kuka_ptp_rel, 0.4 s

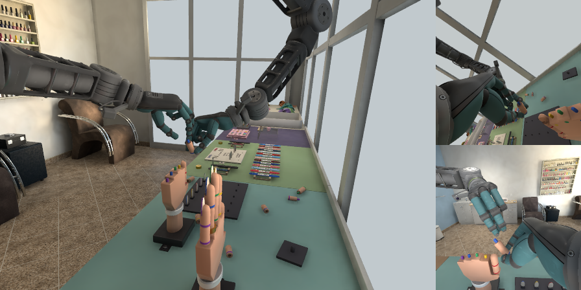R joints -24 65 -70 114 62 27 -7, 56 -118 215, -10 64 -76, 91 37 19, 4, tips 16 33 125, 16 60 126, 7 44 65, -10 42 58. L joints -27 26 -49 118 61 -53 -103, 64 -84 264, 6 -54 -84, 53 73 -43, 22, tips 15 -29 124, 24 -66 126, 6 -65 126, -10 -40 66. Torso joints 676. Camera -503 283 425, 72 -63 -28, -66 -75 2

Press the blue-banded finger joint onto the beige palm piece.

R: PTP_REL {A1 0.04, A2 0.05, A3 0.03, A4 0.03, A5 0.01, A6 -0.02, A7 0.04}
R: GRIP(0.0)
L: PTP_REL {A1 -4.30, A2 -0.08, A3 -1.70, A4 -0.89, A5 -7.06, A6 8.17, A7 -3.17}
L: GRIP(21.4)
